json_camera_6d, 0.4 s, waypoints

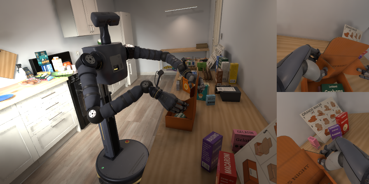R 237 68 764, 88 37 28, 15 35 -93, 0, tips 16 38 124, 22 50 125, 5 51 124, -12 51 121, -27 49 109. L 342 -19 918, -32 77 -55, -91 -8 41, 19, tips 15 -35 121, 21 -68 124, 4 -71 124, -13 -71 122, -27 -73 109. Base. Camera 1401, -10 -92 -38
{"right": {"position": [0.237, 0.068, 0.764], "rotation": [0.444, -0.859, -0.255, 0.145, 0.350, -0.925], "gripper": 0.000, "thumb": [0.016, 0.038, 0.124], "index": [0.022, 0.050, 0.125], "middle": [0.005, 0.051, 0.124], "ring": [-0.012, 0.051, 0.121], "little": [-0.027, 0.049, 0.109]}, "left": {"position": [0.342, -0.019, 0.918], "rotation": [-0.275, -0.628, -0.728, -0.906, -0.084, 0.414], "gripper": 0.019, "thumb": [0.015, -0.035, 0.121], "index": [0.021, -0.068, 0.124], "middle": [0.004, -0.071, 0.124], "ring": [-0.013, -0.071, 0.122], "little": [-0.027, -0.073, 0.109]}, "base": [0.000, 0.000, 0.000]}

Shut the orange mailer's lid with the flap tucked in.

{"right": {"position": [0.238, 0.068, 0.765], "rotation": [0.445, -0.858, -0.256, 0.146, 0.352, -0.925], "gripper": 0.000, "thumb": [0.018, 0.062, 0.114], "index": [0.019, 0.036, 0.119], "middle": [0.004, 0.043, 0.120], "ring": [-0.012, 0.047, 0.119], "little": [-0.028, 0.049, 0.109]}, "left": {"position": [0.343, -0.016, 0.913], "rotation": [-0.258, -0.627, -0.735, -0.921, -0.069, 0.383], "gripper": 0.001, "thumb": [0.017, -0.049, 0.117], "index": [0.021, -0.056, 0.122], "middle": [0.004, -0.064, 0.123], "ring": [-0.013, -0.066, 0.122], "little": [-0.027, -0.068, 0.109]}, "base": [0.000, 0.000, 0.000]}
